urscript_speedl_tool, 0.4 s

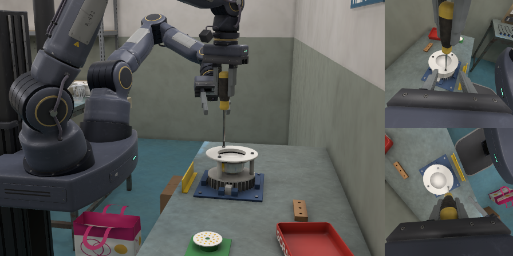R 85 169 1085, -1 100 0, -84 -1 55, 29. L 69 232 1150, 7 57 -82, -100 0 -9, 52. Base. Camera 415, 0 24 97, 100 0 0

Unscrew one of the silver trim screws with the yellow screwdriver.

speedl(in_tool([0.002, 0.001, 0.003, 0.00, 0.01, -1.98]), a=5) # right
rq_move(255) # right
speedl(in_tool([0.000, 0.000, 0.000, 0.00, 0.00, 0.00]), a=5) # left
rq_move(134) # left
set_base([0.000, 0.000, 0.000])
